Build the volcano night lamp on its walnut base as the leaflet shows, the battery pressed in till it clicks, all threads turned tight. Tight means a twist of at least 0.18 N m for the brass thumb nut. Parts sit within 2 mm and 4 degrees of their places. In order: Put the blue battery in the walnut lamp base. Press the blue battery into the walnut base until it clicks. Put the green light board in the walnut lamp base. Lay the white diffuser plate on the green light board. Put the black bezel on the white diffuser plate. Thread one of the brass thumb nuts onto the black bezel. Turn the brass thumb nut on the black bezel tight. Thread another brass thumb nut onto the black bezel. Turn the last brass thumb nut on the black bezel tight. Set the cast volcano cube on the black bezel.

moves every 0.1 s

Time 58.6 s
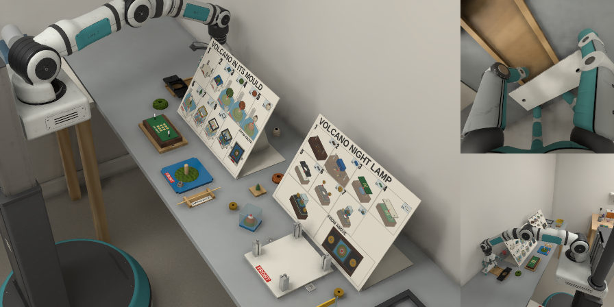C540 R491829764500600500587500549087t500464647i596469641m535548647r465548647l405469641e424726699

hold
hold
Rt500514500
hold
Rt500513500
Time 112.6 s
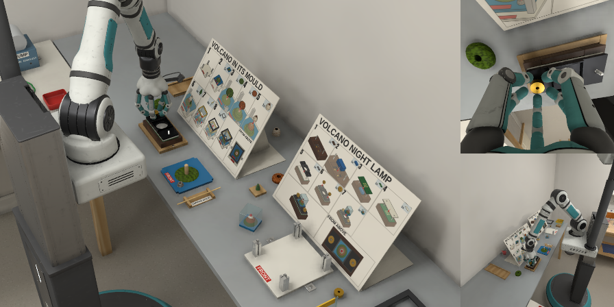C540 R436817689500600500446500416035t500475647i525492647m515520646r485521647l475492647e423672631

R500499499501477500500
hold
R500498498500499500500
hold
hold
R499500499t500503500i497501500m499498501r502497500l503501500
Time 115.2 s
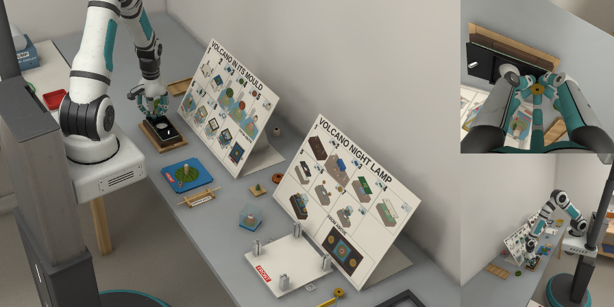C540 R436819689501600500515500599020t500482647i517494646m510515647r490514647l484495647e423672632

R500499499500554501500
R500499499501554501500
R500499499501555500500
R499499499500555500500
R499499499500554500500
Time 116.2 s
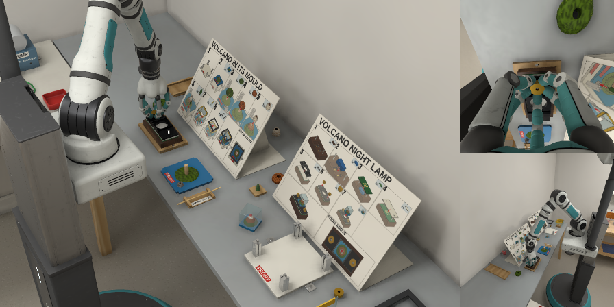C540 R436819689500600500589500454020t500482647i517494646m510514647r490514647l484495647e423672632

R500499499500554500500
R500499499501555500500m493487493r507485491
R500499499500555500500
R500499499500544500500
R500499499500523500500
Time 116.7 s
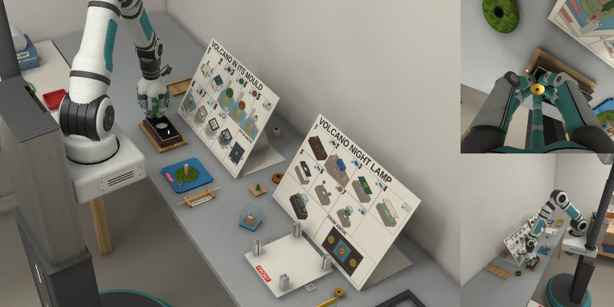C540 R436819689500600500504500400020t500482647i517494646m510515647r490514647l484495647e423672632

hold
R500499499500501499500
hold
hold
hold
Rt500506497i493504496m496492496r504491496l508503496
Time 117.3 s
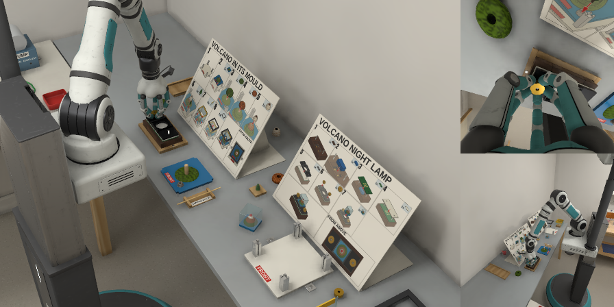C540 R436819689500600500498500400020t500482647i517494646m510515647r490514647l484495647e423672632

R500499498501499501500t500501500i499500500m500499500r500499500l501500500
R500499498501492501500t500499500i501500500m500501500r500501500l499500500
R500499498500482500500
R500498499500466499500t500499499i501500499m501500499r500500499l500500499
R500497499500453500500m502500499r499501499l499500499
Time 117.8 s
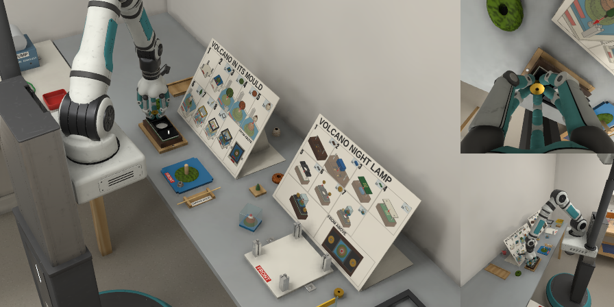C540 R436818689500600500525500403024t500480647i519494647m511517648r489516648l481493647e423672631

R500497498500447500500t500496499i504498499m503503499r497504499l496500499
R500497498500446500500t500494500i507497500m504505500r495507499l493499499
R499497499500445500500t500496500i505498500m503504500r496505499l495499500
R499498499500446500500r498502500
R500499499500446500500i500500501
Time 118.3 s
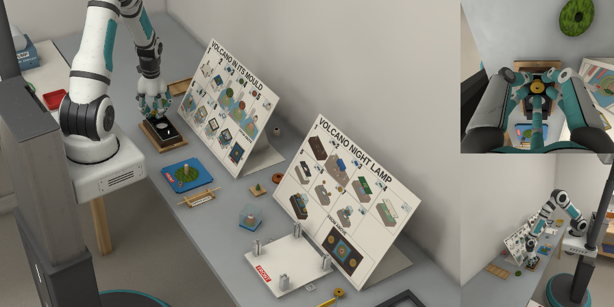C540 R436817689500600500591500458035t500475646i525492646m515520647r485521646l476493646e423672631

R500499498500446500500i499500500
R500499498500445500500
R500499499500445500500
R500499499500446500500
R500499499500446500500
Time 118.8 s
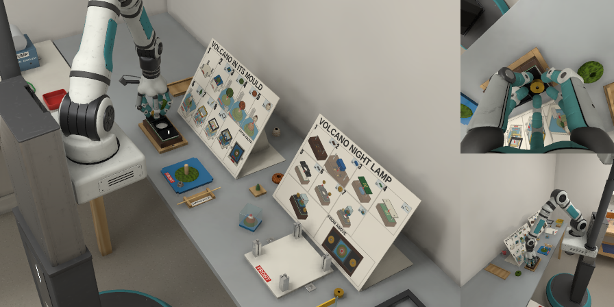C540 R436817689500600500584500554036t500475646i524492646m515521647r485521647l476492646e423672631

R499499498501446500500
R499499498501446500500
R500499499500446500500
R500499499500445499500
R500499499500445499500
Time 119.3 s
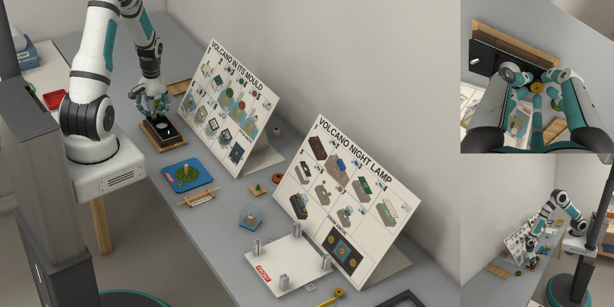C540 R436818689500600500490500600036t500475646i524492646m515521647r485521647l476492646e423672631

R500499499500446500500
R500499499500446500500
R500499498500446500500
R499498498500446500500
R499499499500446500500
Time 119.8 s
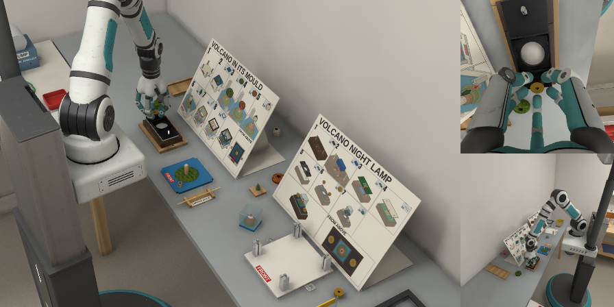C540 R436817689500600500411500546036t500475646i524492646m515521647r485521647l476492646e423672631

R500499499500445499500
R500499498500445499500
R500499498500446500500
R500499499500446500500
R500499499500446500500
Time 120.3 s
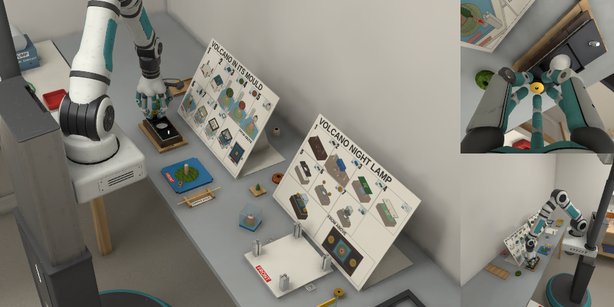C540 R437817689500600500413500450036t500475646i524492646m515521647r485521647l476492646e423672631

R499499499500446500500
R499499498501456500500
R500499498501476500500
hold
R500499499
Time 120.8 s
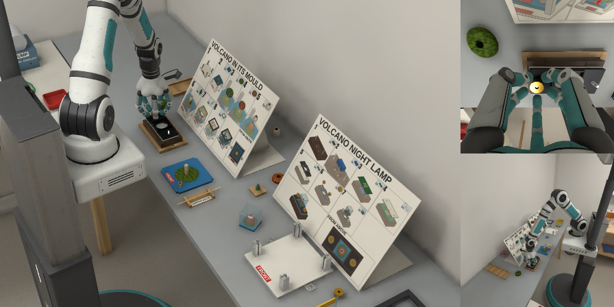C540 R436817689500600500458501409036t500475646i524492646m515521647r485521647l476492646e423672631

hold
Rt500503500i498501500m498497500r502498500l502500500
R500500499t500505500i496502500m497496500r503496500l504501500
R500501499m497496500l504501500
R500501499t500505500i496502500m497495500r503496500l504501500
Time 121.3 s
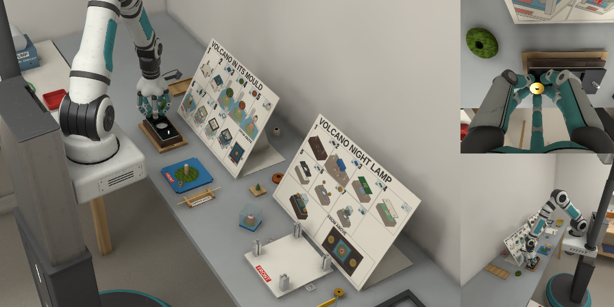C540 R436818689500600500457500409027t500479646i521493646m512517647r487518647l479493646e423672631

R499501499500503500500t500505500i496501500m497495500r503496500l504501500
R499500499500509500500t500505500i495501500m497495500r503496500l504501500
R500499498500521500500t500499500i495501500m499499499r503496500l505502500
R500499498500538500500t500502498i497501498m496496497r502497498l503501498
R500500498500550500500t500507496i493503495m493492494r504493495l508502495
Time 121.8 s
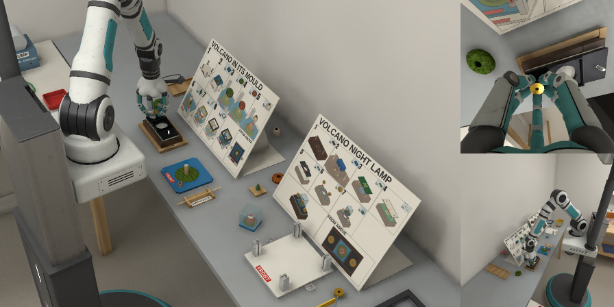C540 R436818689500600500425500434021t500481647i518494647m512514647r489515647l481494647e423672631

R500500499500554500500t500511495i489505493m490489493r507489493l513503493
R500499499500555500500t500511495i488505493m490488492r508489492l514504492
R499498499500555500500r508489493
R499499499500554500500
R500499499500554500500m489489492l513503493
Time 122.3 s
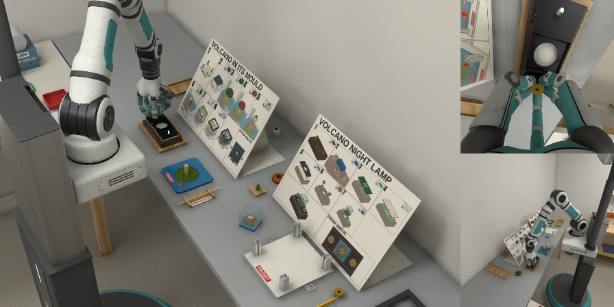C540 R436819689500600500404500528019t500483646i517495646m511514647r490515646l482494646e423672632

R500498499501555500500
R500498499501555500500
R500498499500555500500
R500498499500555500500
R500498499500555500500
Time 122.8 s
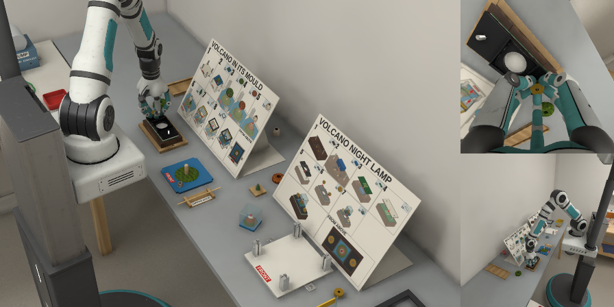C540 R436819689500600500463500593019t500483646i517495646m511514647r490515646l482494646e423672632

R500498499501554500500
R500498499501554500500
R500498499500555500500
R500498499500555501500
R500498498500555500500
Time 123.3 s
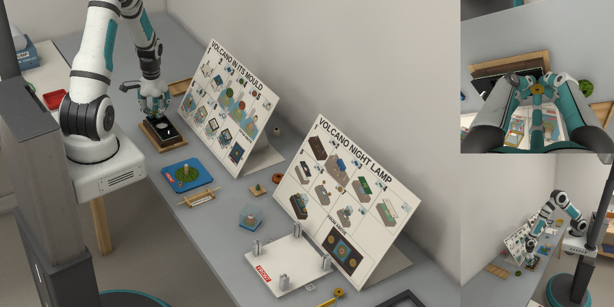C540 R436819689500600500566500575019t500483646i517495646m511514647r490514646l482494646e423672632

R500498498500554500500
R499498498500554500500
R499498499501555500500
R499498499501555500500i488503494r507488493
R500498499500555500500
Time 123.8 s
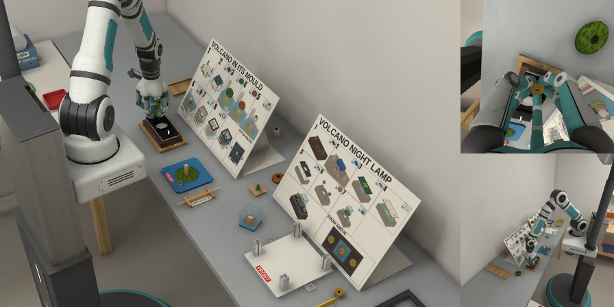C540 R436819689500600500599500485019t500483646i517495646m511514647r489514646l482494646e423672631

R500498498500555500500
R500498498500550500500
R500498498500536500500
R500498499500524500500
R499498499500519500500i489503494m490490493r507489493
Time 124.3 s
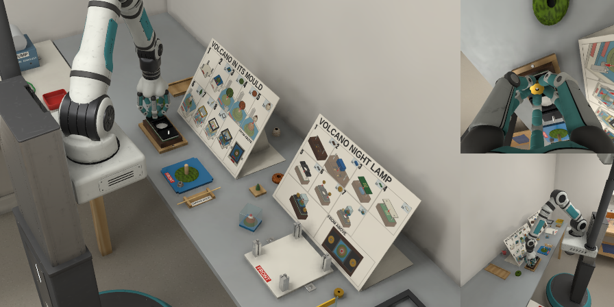C540 R436819689500600500566500425019t500483646i517495646m511514647r489514646l482494646e423672632

R499498499500518500500t500507496i493502496m491493495r505492495l509503495
R500498499500517500500
R500498499500517500500
R500498498500526500500m492492495
R500498498500540500500
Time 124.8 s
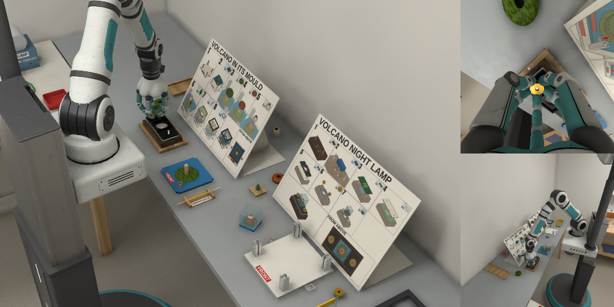C540 R436819689500600500530500405020t500482646i517495646m511514647r489514646l482494646e423672632

R500498498500542500500
R499498499500525500500t500509496i491502495m491491493r507490494l512503494
Rt500510495i489503494m490489492r508489493l513504493
R500498499501501500500t500507497i493501497m492492495r506492495l510503495
hold
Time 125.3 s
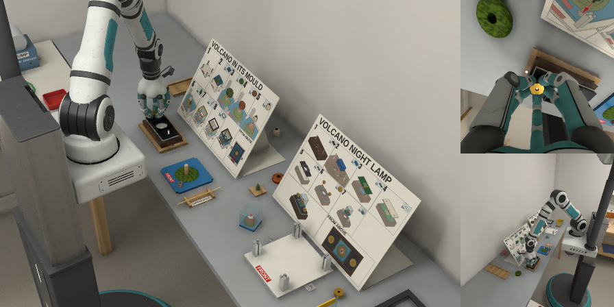C540 R436819689500600500498500400020t500482647i517494646m511514647r489514646l482494646e423672632

hold
Rt500508496
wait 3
Rt500505498i495501498m495495497r503495497l506502497
R499497499500499499500t500501500i499500500m499499500r501499500l501500500
R499497499500492499500t500499500i501500500m500501500r500501500l499500500
R499498499500482500500
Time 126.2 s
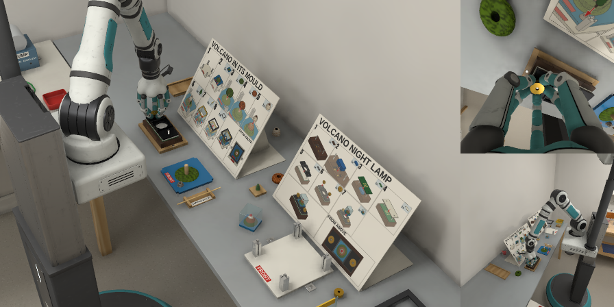C540 R436818689500600500507500400023t500481647i519494647m511516648r488516647l481494647e423672631

R500497498500467500500t500499499i501499499m500500499r500500499l499500499
R500497498500454500500m501500499r499501499
R500497498500447500500t500496500i503498500m503503500r498503500l496499500
R500497499500446500500t500493500i505498501m505506500r497505500l495498501
R500497499500446500500t500494500i504499500m504505499r498504500
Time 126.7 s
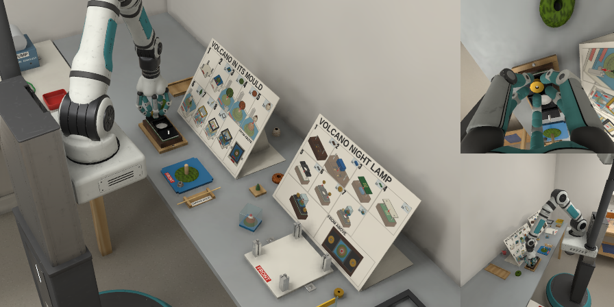C540 R436817689500600500581500441033t500475647i522492647m515520647r486519647l477492647e423672631

R500498499500446500500t500498500m502503499l498499500
R500499498500446500500i501500500
R500499498500446500500m499500500
R499499498500446500500
R499499499500446500500
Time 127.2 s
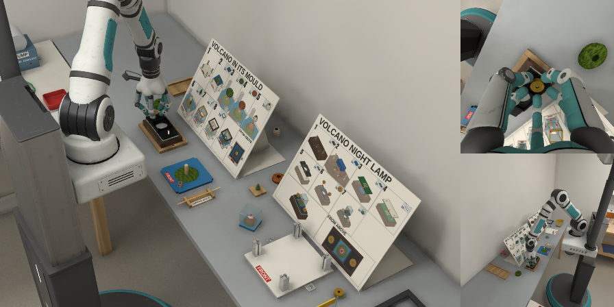C540 R436817689500600500593500535035t500475647i524492647m515521647r485521646l476492646e423671631

R500499499500446500500
R500499499500446500500
R500499498500446500500
R500499499500446499500
R500499499500446499500
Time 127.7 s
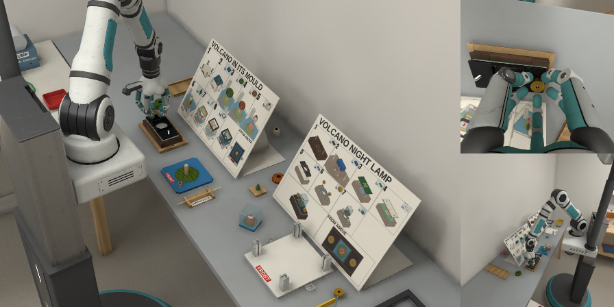C540 R437817689500600500521500598035t500475647i524492647m515521647r485521646l476492646e423671631

R499499499500446500500
R499499498500446500500
R500499498500446500500
R500498499500446500500
R500498499500446500500
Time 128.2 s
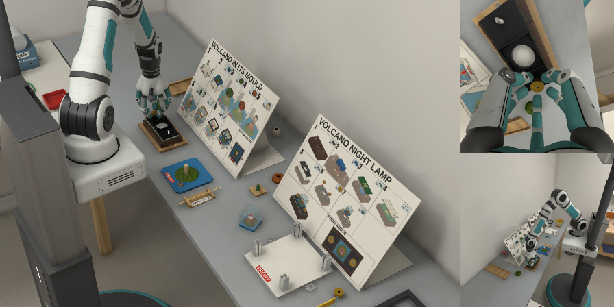C540 R436817689500600500430500571035t500475647i524492647m515521647r485521646l476492646e423671631

R500499499500446500500
R500499498500446500500
R500499498500446500500
R499499499500446499500
R499499499500446499500
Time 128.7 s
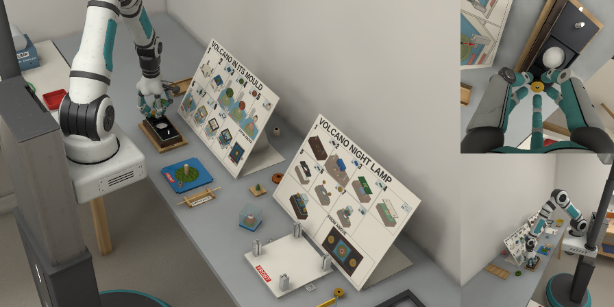C540 R436817689500600500402500480035t500475647i524492647m515521647r485521646l476492646e423672631

R499499499500446500500
R500499498500446500500
R501499498500446500500
R500499499500456500500
R500499499500477500500
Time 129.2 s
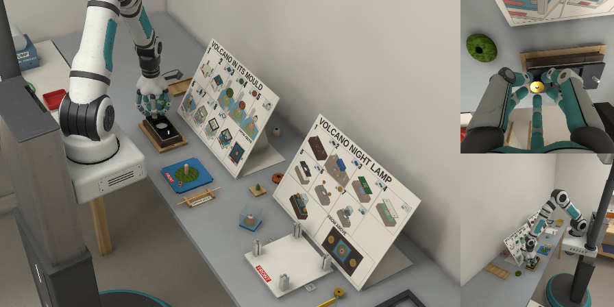C540 R436817689500600500453500412035t500475647i524492647m515521647r485521646l476492646e423672631

R499499499500493500500
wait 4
R500499498
hold
hold
hold
R500501499t500503500i497501500m499497500r502498500l502501500
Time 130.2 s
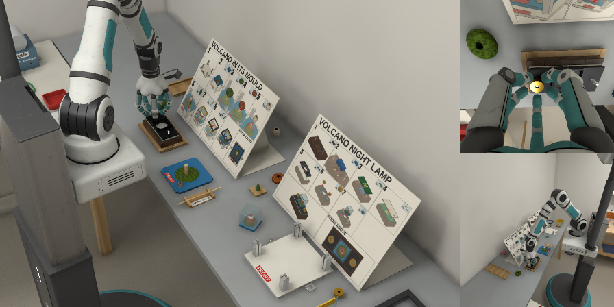C540 R436817689500600500455500411035t500475647i524492647m515521647r485521646l476492646e423672631

R500502499501500501500t500505500i495502500m497496500r503496500l504502500
R500502499t500505500m497496500
R500501498t500505500i495502500m497496500r503496500l504501500
R499500499500502500500t500505500i495501500m497496500r503496500l505501500
R499500499500504499500t500503500i495501500m497496500r503496500
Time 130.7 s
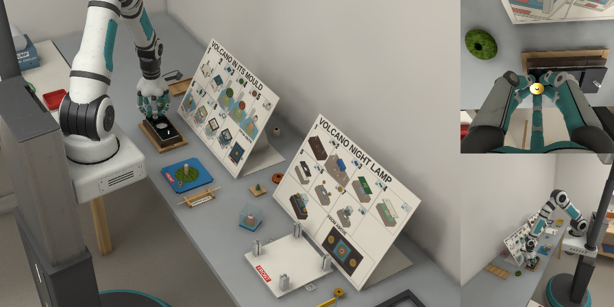C540 R436818689499600500455500411024t500481647i519494647m512516647r488517647l480494647e423672631

R500500499500505499500t500500499i499500500r500500499l505502500
R500500498500506500500t500503499i496502498m498497498r502496498l503501499
R500500499500506500500t500507497i491504495m495493495r505492495l507502496
R500499499500509500500t500511495i486506492m492489492r508487493l512503492
R499499499500525500500m492490493r508488493l512503493
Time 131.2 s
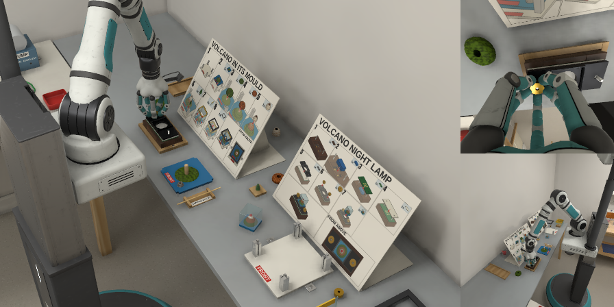C540 R436818689500600500444500417020t500482647i517494647m511514647r489516647l483495646e423672632

R499499498501543500500i488505493
R500499498501552500500i487506493
R500499499500554500500t500510495i486506492m491489493r508487492l513503493
R500498499500555501500
R499498499500554500500
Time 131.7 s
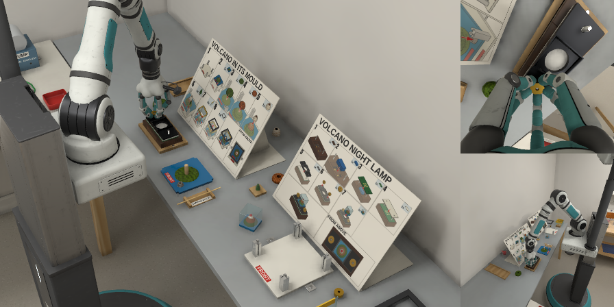C540 R436818689500600500400500492020t500483647i516494647m510514646r489515647l483495646e423672631

R500499499500554500500i486507492
R499499499500554500500
R500498499500555500500
R500498499500554500500
R500498499501552500500
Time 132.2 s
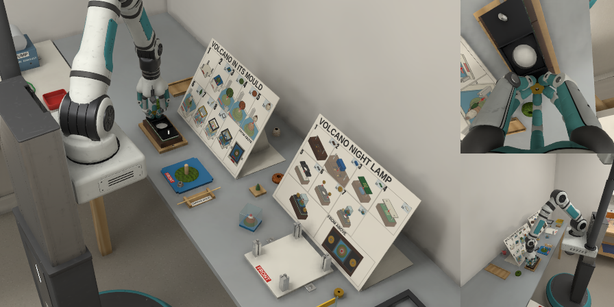C540 R436818689500600500439500579020t500483647i516494647m510514647r489515647l483495646e423672632

R500498499501540500500
R500498499500526500500
R500498499500519500500
R500498499500517500500t500509496i489506494m493490494r508490494l512502494
R500498499500517500500t500507496i491506495m494492495r507492495l510501495
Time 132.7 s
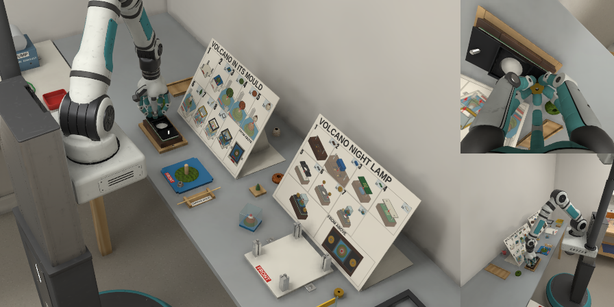C540 R436818689500600500487500599020t500483647i517494647m510514647r489515647l483495646e423672632

R499499499500518500500r507491495
R499499499501523500500
R500498499501537500500
R500498499500545500500
R500499499500537500500t500508496i489507493m493491494r507490493l511501494
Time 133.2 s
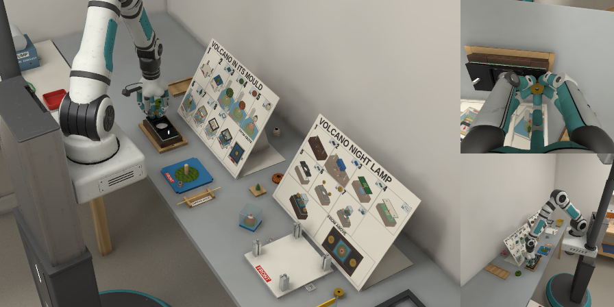C540 R436818689500600500541500591020t500482647i517494647m510514647r489516647l483494646e423672632

R500499498500525500500t500509495i488507492m492490493r508488492l513502493
R500498498500519500500i488507493r508488493
R499498498500518500500
R499498499500517500500t500509496
R500498499500517500500
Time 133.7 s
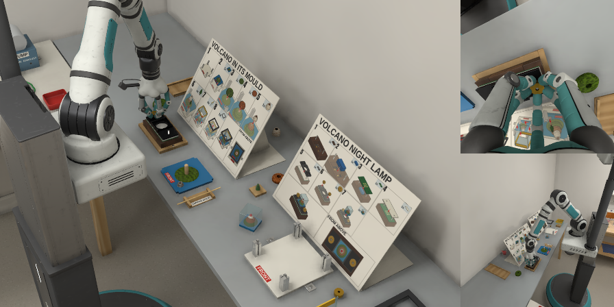C540 R436819689500600500573500569020t500483646i517494647m510514647r489516647l483495646e423672632

R500498499500518500500
R500498498501518500500t500510495i487508492m491489493r509487492l514502493
R499498498501518500500
R499498498500518500500
R499498499500518500500m491489492l514501493
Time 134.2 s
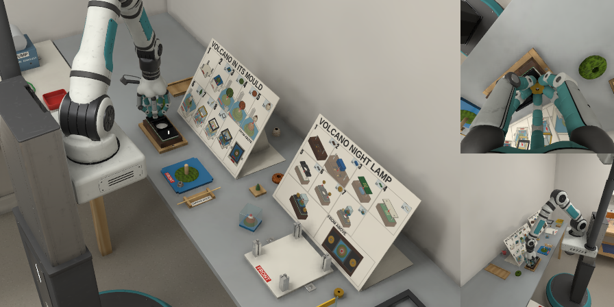C540 R436818689500600500590500544020t500483647i517494647m511514647r490516647l483495646e423672631

R500498499500517500500
R500498499500518500500
R500498499500529500500
R500498498500543500500
R500498498500551500500
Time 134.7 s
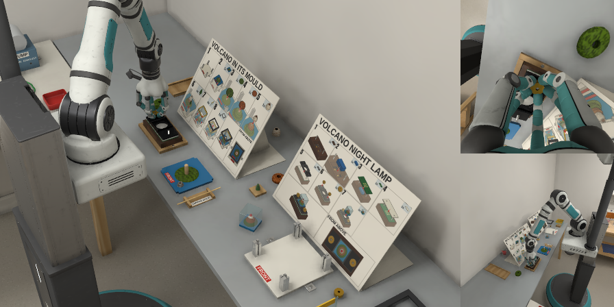C540 R436819689500600500600500503020t500483647i517493647m511514647r490516647l483496646e423672632

R500498499500554500500i487510492m488490492r506486492l514498493
R499498499501555500500
R499498498501555500500i487512492m486492492l515496493
R499498498500555500500
R500499498500555500500i489508493m483495492r502483492l513501493
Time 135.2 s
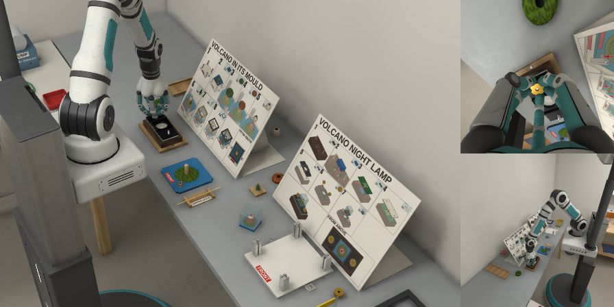C540 R436818689500600501558500418020t500483646i515495646m514510646r493518646l483493646e423672631

R499499498500553500500
R499499497500535500500i491510494m482498493r500481492l516499492
R499499497500514500500
Ri494512495r498480492l518496492
hold
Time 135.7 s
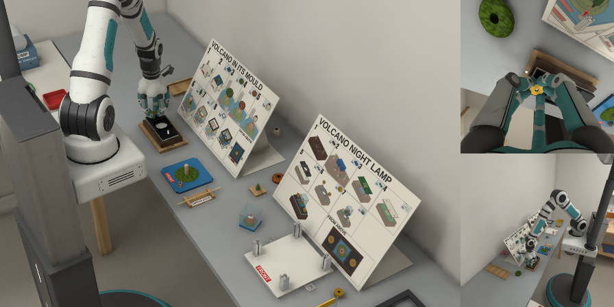C540 R437818689500600501501501400019t500484646i514494646m514510646r494519646l481496647e423672631

Rt500506497i494507496m487497495r500484494l514499494
Rt500502499i498504499m495499499r500494498l506499498
Rt500500499i500500499m501500500r500501500l500500499
Rt500500499i500501500r499501500l499500500
Rt500500499i500501499m500500499
Ri500501499m500501499r498501500l499499500
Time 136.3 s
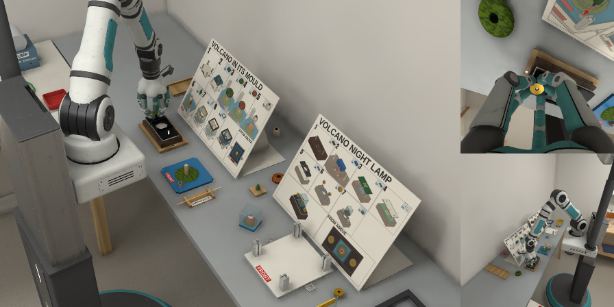C540 R436818689500600500501500400023t500482646i516491647m516511646r494520646l480496647e423672631

Rt500498500i502501499m500502499r497502500l497499500
Rt500493500i508500499m502507500r495504500l494497500
Rt500489500i512500499m502510500r492504500l493496500
Rt500492500i510499500m501509501r493502500l496497500
Rt500497500i505499501r495500500
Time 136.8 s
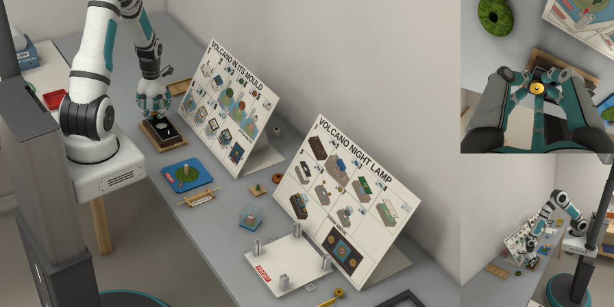C540 R436818689500600500501500400038t500472646i526491645m517519646r487524646l473492647e423672631

Ri501500501m499503501
Rm500503501
R499498499m500503501r499500500
R499496499m500504501
R500488499
R501479497m500501500
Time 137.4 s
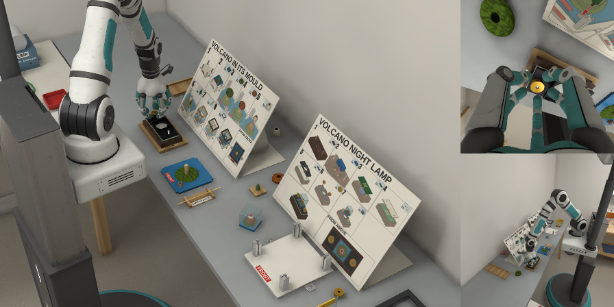C540 R436816689500600500501500400041t500472646i527491646m516524647r484523646l473492647e423671630

R508474488500498500500m500499500
R516473477500495500500
R526478465500493500500
R533486455500492500500
R536493450499492500500
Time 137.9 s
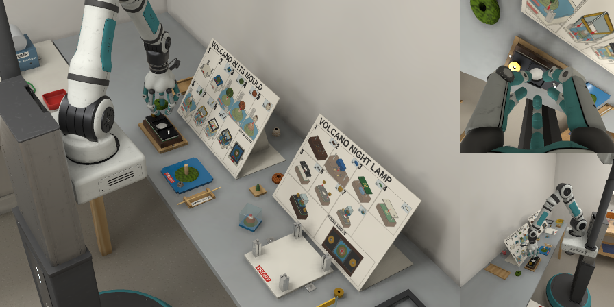C540 R447805675500600501510501401040t500472646i527491646m516523647r484523646l473492647e426661616

R536495449499492500500
R537496450500492500500
R537496449500492500500
R537496449499492499500
R536497449499492499500
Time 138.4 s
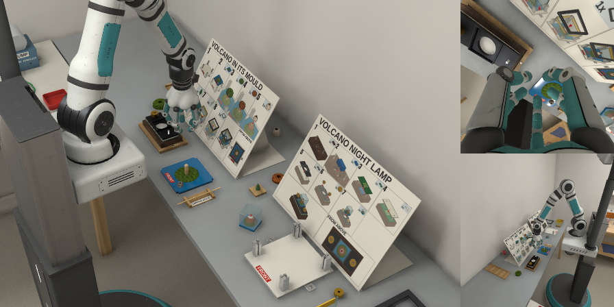C540 R466803649499600501525501403040t500472646i527491646m516523647r484523646l473492647e432656602

R536497449499491499500
R537498449499491499500
R537498450499492499500
R537498450499492500500
R537499449499492500500
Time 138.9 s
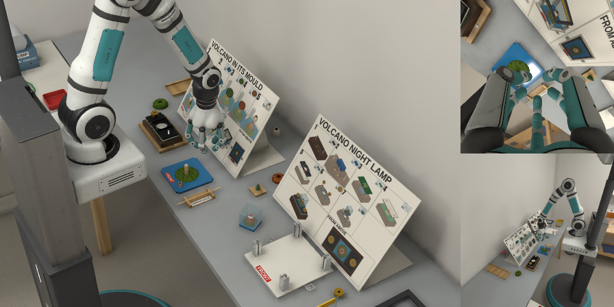C540 R485802623499600501539501408040t500472646i527491646m516523647r484523646l473492647e438655591

R538499449499492499500
R538499449499492499500
R537499449499491499500
R537500449499491499500
R537500450499492500500
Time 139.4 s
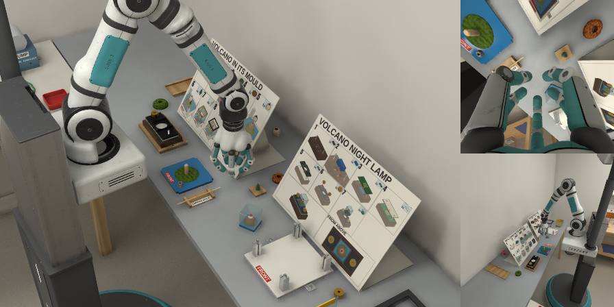C540 R505802596500600500553501415040t500472646i527491646m516523647r484523646l473492647e447657581

R538499450499492500500
R538499449499492499500
R537500449499492499500
R537500450500492499500
R537500450500491500500
